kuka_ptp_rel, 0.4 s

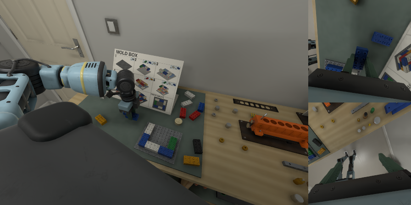R joints 129 68 -87 119 -70 106 -126, 368 -330 332, 0 0 -100, 0 -100 0, 110. L joints 96 70 -95 116 80 -79 -29, 400 355 78, 0 1 -100, 97 24 0, 30. Torso joints 481. Base. Head 33 45. Camera 128 44 565, 59 38 -71, 54 -84 0

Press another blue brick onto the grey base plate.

L: PTP_REL {A1 -0.91, A2 -13.04, A3 1.51, A4 -0.93, A5 -1.29, A6 -2.26, A7 10.32}
L: GRIP(0.3)
